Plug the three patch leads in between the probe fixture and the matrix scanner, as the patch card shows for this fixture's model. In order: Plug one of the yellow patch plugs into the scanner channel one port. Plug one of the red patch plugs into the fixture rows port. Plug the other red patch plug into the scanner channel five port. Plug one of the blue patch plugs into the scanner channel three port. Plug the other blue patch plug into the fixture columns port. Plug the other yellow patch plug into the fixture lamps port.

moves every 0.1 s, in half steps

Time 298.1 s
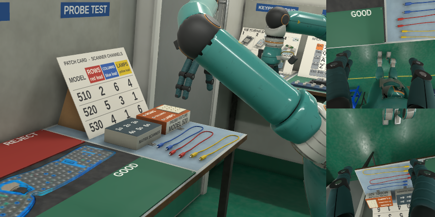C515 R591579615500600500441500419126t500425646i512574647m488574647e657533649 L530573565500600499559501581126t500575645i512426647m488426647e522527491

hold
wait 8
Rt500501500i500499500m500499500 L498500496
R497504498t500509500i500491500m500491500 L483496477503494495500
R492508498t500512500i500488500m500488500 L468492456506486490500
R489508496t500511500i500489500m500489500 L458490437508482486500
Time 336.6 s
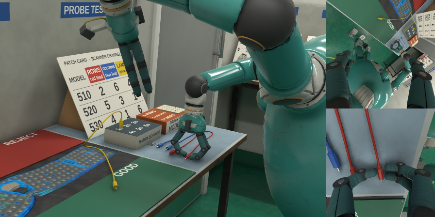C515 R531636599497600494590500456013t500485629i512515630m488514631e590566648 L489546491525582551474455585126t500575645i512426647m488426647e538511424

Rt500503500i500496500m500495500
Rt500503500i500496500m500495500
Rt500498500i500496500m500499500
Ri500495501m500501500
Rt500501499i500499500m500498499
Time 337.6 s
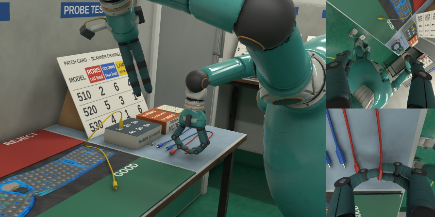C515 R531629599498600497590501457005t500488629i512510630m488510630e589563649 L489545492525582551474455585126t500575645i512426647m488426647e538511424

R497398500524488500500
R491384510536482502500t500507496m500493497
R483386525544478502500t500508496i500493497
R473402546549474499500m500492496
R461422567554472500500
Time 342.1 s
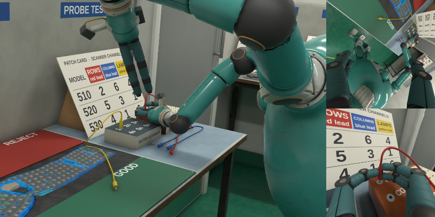C515 R491616669446503584584488554004t500488629i512510631m488509631e572560632 L490546491525582551474455585126t500575645i512426647m488426647e538511424

hold
hold
hold
hold
hold
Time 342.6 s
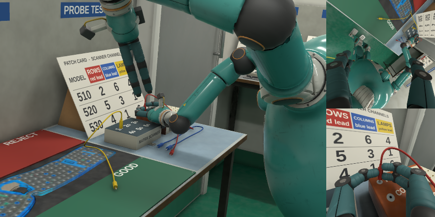C515 R491616669446504584584488554004t500488629i512510631m488509631e572560632 L490546491525582551474455585126t500575645i512426647m488426647e538511424

R501508499
R501512499
R500516497
R501516496t500514491i500488493m500488493
R503520497
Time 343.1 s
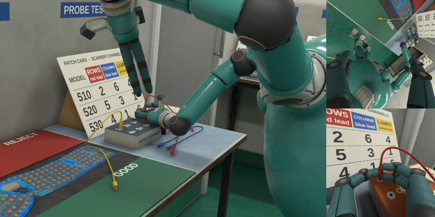C515 R491617668447503584584489553004t500488629i512510631m488509631e572561631 L490545491525582551474455585126t500575645i512426647m488426647e538511424

R503522497
R503526497
R504530496
R504532496
R505534494
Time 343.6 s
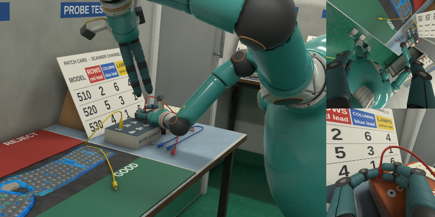C515 R491618668447505584584489554004t500489629i512510631m488509631e572562631 L490546491525582551474455585126t500575645i512426647m488426647e538511424

R505536494m500487493
R507542493
R497502503500500500500 L496500504
hold
hold
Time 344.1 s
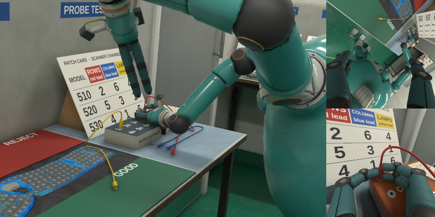C515 R491618669447507584584489554004t500489629i512510631m488509631e572560632 L489546492526582551474455585126t500575645i512426647m488426647e538511424

hold
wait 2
Rt500512492i500489494m500489494
Rt500505496i500496497m500496497
Rt500496499i500505499m500505499
Rt500493500i500508500m500509500
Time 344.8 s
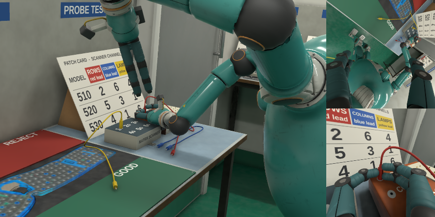C515 R491618669447506584584489554006t500488629i512511630m488510630e572561632 L489545492525582551474455585126t500575645i512426647m488426647e538511424

Rt500492501i500509500m500509500
R500504500 L500502500
Rt500498500i500502500m500502500
hold
R504504496
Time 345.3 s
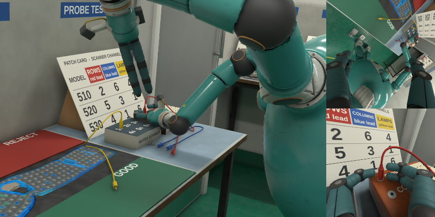C515 R491618669447506584584489554021t500480629i512519630m488518630e572561632 L490546492525582551474455585126t500575645i512426647m488426647e538511424

R509502487
R516498476
R522492469
R521474468
R515446474497502500500
